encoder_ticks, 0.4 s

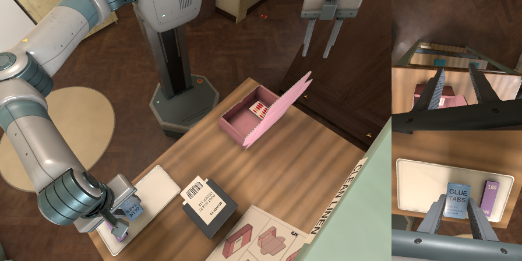R joints 95 48 -97 61 94 -89 -1, 719 -493 61, -1 0 -100, 24 -97 0, 44. L joints 112 46 -99 108 -87 88 3, 624 262 183, 23 6 -97, 82 52 23, 50. Torso joints 638. Base. Camera 870 -313 633, -41 18 -89, 51 86 -6
3132,2593,943,2745,3122,1035,2037,44,3319,2576,922,3281,1053,3049,2084,50,638,0,0,2048

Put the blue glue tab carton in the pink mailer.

3194,2569,941,2850,3149,989,2171,41,3318,2576,922,3281,1053,3049,2083,50,638,0,0,2048
